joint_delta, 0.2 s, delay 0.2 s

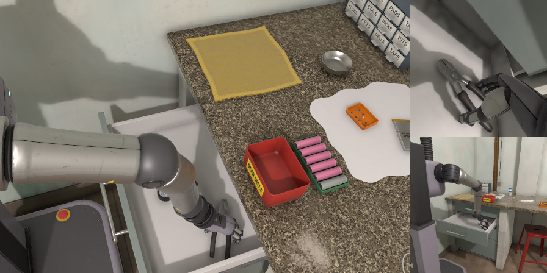R joints 76 8 13 67 34 33 -23, 510 -191 539, 0 0 -100, 89 -45 0, 65, tips 12 0 105, 18 78 105, 4 78 105, -11 78 102. Torso joints 715. Camera 269 -526 1524, 25 54 -81, 94 -34 7

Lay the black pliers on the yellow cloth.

R500500500501500500500487t500504500i500492500m500492500r500492500
